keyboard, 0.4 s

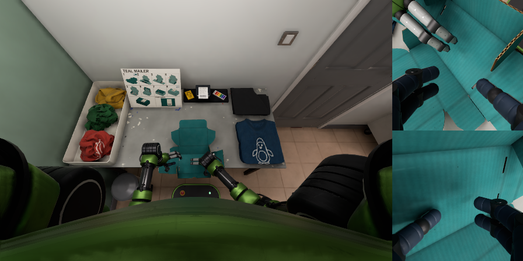R 3 988 232, -54 83 16, -84 -53 -10, 40, tips 0 -29 145, 12 28 147, -12 28 147. L -123 911 227, 62 76 18, -61 62 -49, 45, tips 0 32 146, 12 -30 147, -12 -30 147. Base. Head 0 65. Camera 1022, 0 90 43, 100 0 0

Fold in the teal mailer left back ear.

R> z25 L> a50 f26 w77 i15 e19 l8 x1
